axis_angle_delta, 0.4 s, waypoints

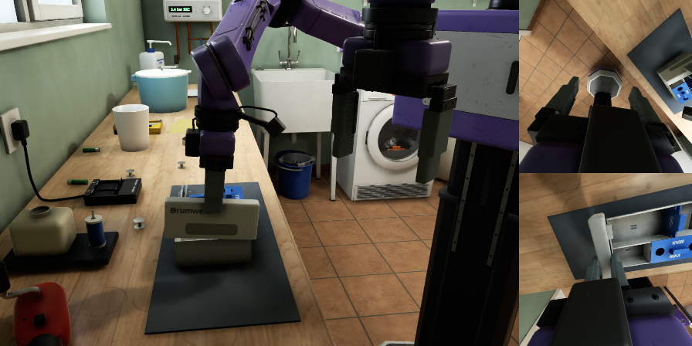R 611 -187 993, 7 -5 -100, -59 -81 0, 21. L 576 82 1130, 0 0 -100, 0 -100 0, 94. Camera 967 309 1279, -63 -68 -37, -74 68 0

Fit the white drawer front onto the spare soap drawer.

right position: -0.2 -0.1 -3.0; rotation: -0.45 0.18 0.87 0.4; gripper: 0.0
left position: 0.0 0.0 0.0; rotation: 0.01 -0.07 -1.00 0.1
